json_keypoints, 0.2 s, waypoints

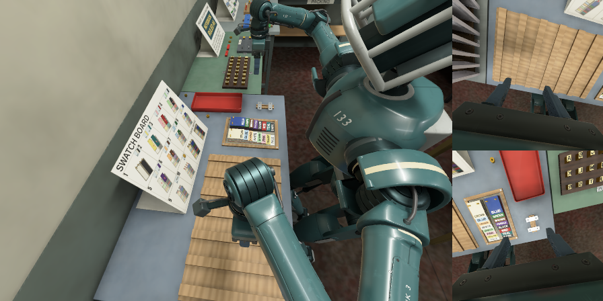R 326 -382 1038, 0 0 -100, -1 -100 0, 74. L 329 290 1031, -1 0 -100, -1 -100 0, 66. Base. Camera 331 442 1515, 12 -60 -79, -99 -12 -5
{"right": {"points": [326.5, -381.5, 1158.4, 326.8, -334.9, 1038.2, 326.1, -429.2, 1038.7]}, "left": {"points": [329.8, 289.8, 1151.1, 328.6, 246.6, 1031.1, 329.4, 332.8, 1031.0]}, "base": [0.0, 0.0, 0.000]}

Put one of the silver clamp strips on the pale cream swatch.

{"right": {"points": [320.1, -386.4, 1109.4, 320.6, -343.8, 989.2, 320.0, -430.1, 989.6]}, "base": [0.0, -0.1, 0.000]}
